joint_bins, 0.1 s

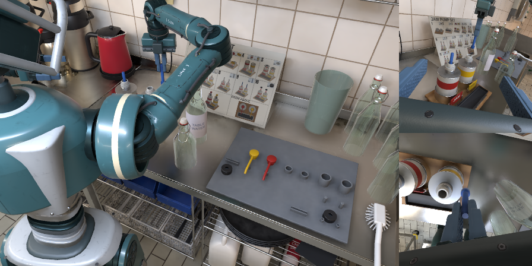R joints 109 33 -105 79 -73 89 41, 539 -192 263, 1 1 -100, 3 -100 -1, 10. L joints 67 66 -76 98 -12 45 -94, 498 167 274, 24 -97 -10, -97 -24 -1, 110. Torso joints 508. Base. Camera -400 -401 819, 73 6 -68, 7 -100 0

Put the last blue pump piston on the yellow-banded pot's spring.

127 122 129 127 128 127 133 0 128 128 128 128 128 128 128 255 128 128 128 128
